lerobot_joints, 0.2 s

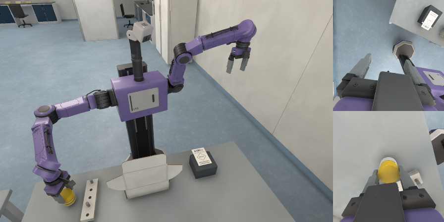R joints 119 83 56 93 -55 -102 161, 463 -510 65, 0 0 -100, -86 51 0, 57. L joints 154 -11 -78 75 85 -140 -11, 341 494 461, 1 -4 -100, 4 -100 4, 94. Torso joints 675. Base. Camera 1037 -239 867, -73 32 -60, 40 92 0
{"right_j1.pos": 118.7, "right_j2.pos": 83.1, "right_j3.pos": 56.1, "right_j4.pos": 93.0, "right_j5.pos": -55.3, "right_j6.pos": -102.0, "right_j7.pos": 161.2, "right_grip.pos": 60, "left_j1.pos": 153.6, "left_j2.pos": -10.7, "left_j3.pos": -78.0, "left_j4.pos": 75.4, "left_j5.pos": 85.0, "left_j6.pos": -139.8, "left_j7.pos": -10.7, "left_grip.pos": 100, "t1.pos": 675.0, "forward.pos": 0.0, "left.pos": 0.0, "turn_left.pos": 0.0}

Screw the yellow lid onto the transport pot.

{"right_j1.pos": 123.3, "right_j2.pos": 82.9, "right_j3.pos": 58.6, "right_j4.pos": 94.4, "right_j5.pos": -49.7, "right_j6.pos": -111.5, "right_j7.pos": 156.5, "right_grip.pos": 53, "left_j1.pos": 152.0, "left_j2.pos": -9.6, "left_j3.pos": -72.7, "left_j4.pos": 81.9, "left_j5.pos": 91.2, "left_j6.pos": -135.9, "left_j7.pos": -0.9, "left_grip.pos": 100, "t1.pos": 676.5, "forward.pos": 0.0, "left.pos": 0.0, "turn_left.pos": 0.0}
